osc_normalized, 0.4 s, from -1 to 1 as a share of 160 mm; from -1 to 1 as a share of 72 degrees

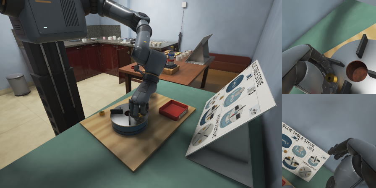R 597 70 558, 0 0 -100, 100 0 0, 96, tips 17 -13 122, 29 106 123, 6 107 125, -18 107 121. L 559 -13 84, 0 2 -100, -6 100 2, 16, tips 17 -31 123, 25 -64 125, 6 -63 125, -13 -40 62. Camera 823 -386 424, -50 73 -47, 83 56 -1

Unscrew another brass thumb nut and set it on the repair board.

[0.000, -0.001, 0.000, 0.000, 0.000, 0.000, -1.00, 0.000, 0.000, 0.000, 0.000, 0.000, 0.000, 0.000, 0.000, 0.000, 0.000, 0.000, 0.000, -0.012, -0.010, -0.001, -0.002, 0.000, 0.456, 1.00, 0.001, -0.022, -0.009, -0.003, 0.010, -0.004, 0.000, 0.009, -0.005, 0.000, -0.003, -0.020]
